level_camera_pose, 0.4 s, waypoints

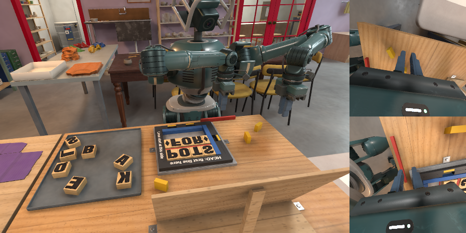R 198 391 763, 0 100 0, 15 0 -99, 22. L 408 367 654, 1 100 0, 15 0 -99, 14. Base. Camera 482, -1 50 87, 100 2 0
R549598441500600500515500401022 L602592414501600500515500401014 B500500500

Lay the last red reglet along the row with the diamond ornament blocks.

R553602447500600500515500401022
